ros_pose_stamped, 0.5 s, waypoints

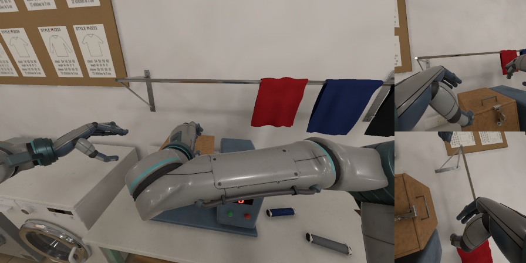R 483 -29 461, 61 -53 -59, 79 29 55, 35, tips 15 23 122, 21 72 123, 4 72 123, -12 73 120, -28 74 107. L 505 201 465, 31 -74 -60, -79 15 -60, 70, tips 15 -5 122, 21 -90 123, 4 -90 123, -12 -91 120, -28 -91 104. Camera 142 -8 673, 90 -8 -44, -9 -100 0
right_pose: {position: {x: 0.4830, y: -0.0288, z: 0.4613}, orientation: {x: 0.596, y: 0.664, z: 0.005, w: 0.452}}
right_gripper: {position: 0.0346}
right_thumb: {thumb_x: 0.0152, thumb_y: 0.0226, thumb_z: 0.1221}
right_index: {index_x: 0.0212, index_y: 0.0721, index_z: 0.1231}
right_middle: {middle_x: 0.0040, middle_y: 0.0722, middle_z: 0.1227}
right_ring: {ring_x: -0.0124, ring_y: 0.0727, ring_z: 0.1196}
right_little: {little_x: -0.0278, little_y: 0.0742, little_z: 0.1073}
left_pose: {position: {x: 0.5050, y: 0.2008, z: 0.4646}, orientation: {x: 0.480, y: -0.754, z: 0.443, w: 0.075}}
left_gripper: {position: 0.0699}
left_thumb: {thumb_x: 0.0149, thumb_y: -0.0051, thumb_z: 0.1222}
left_index: {index_x: 0.0212, index_y: -0.0901, index_z: 0.1226}
left_middle: {middle_x: 0.0041, middle_y: -0.0901, middle_z: 0.1230}
left_ring: {ring_x: -0.0125, ring_y: -0.0910, ring_z: 0.1196}
left_little: {little_x: -0.0279, little_y: -0.0910, little_z: 0.1036}

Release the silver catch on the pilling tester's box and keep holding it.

right_pose: {position: {x: 0.4892, y: -0.0010, z: 0.4063}, orientation: {x: 0.464, y: 0.685, z: -0.071, w: 0.557}}
right_gripper: {position: 0.0349}
right_thumb: {thumb_x: 0.0152, thumb_y: 0.0228, thumb_z: 0.1221}
right_index: {index_x: 0.0212, index_y: 0.0721, index_z: 0.1222}
right_middle: {middle_x: 0.0041, middle_y: 0.0716, middle_z: 0.1231}
right_ring: {ring_x: -0.0125, ring_y: 0.0727, ring_z: 0.1196}
right_little: {little_x: -0.0278, little_y: 0.0748, little_z: 0.1073}
left_pose: {position: {x: 0.5181, y: 0.1688, z: 0.4185}, orientation: {x: 0.360, y: -0.807, z: 0.468, w: 0.018}}
left_gripper: {position: 0.0698}
left_thumb: {thumb_x: 0.0150, thumb_y: -0.0050, thumb_z: 0.1222}
left_index: {index_x: 0.0212, index_y: -0.0903, index_z: 0.1229}
left_middle: {middle_x: 0.0041, middle_y: -0.0908, middle_z: 0.1230}
left_ring: {ring_x: -0.0125, ring_y: -0.0908, ring_z: 0.1196}
left_little: {little_x: -0.0279, little_y: -0.0913, little_z: 0.1038}
